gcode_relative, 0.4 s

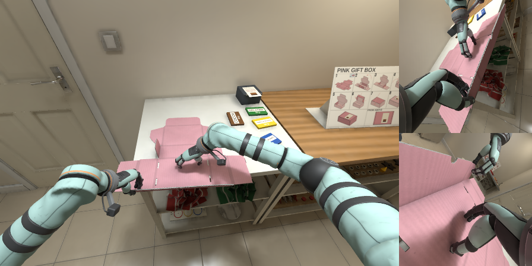R 514 -35 874, 18 1 -98, 0 100 1, 62, tips 10 3 104, 17 78 105, 4 77 105. L 413 153 911, 0 0 -100, -84 55 0, 7, tips 13 -30 104, 18 -50 105, 4 -50 105. Base. Head -8 38. Camera 124 -11 1410, 73 -11 -68, -14 -99 1

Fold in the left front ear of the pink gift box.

T1 G91 G1 X0.0 Y0.0 Z0.0 A0.0 B0.0 C0.0 S61.9
T2 G91 G1 X1.1 Y0.1 Z0.2 A0.0 B0.2 C-0.5 S0.0
T2 M100 (thumb) 3.2 -22.5 -15.7
T2 M100 (index) -0.8 17.6 -11.2
T2 M100 (middle) 0.0 8.7 -4.5
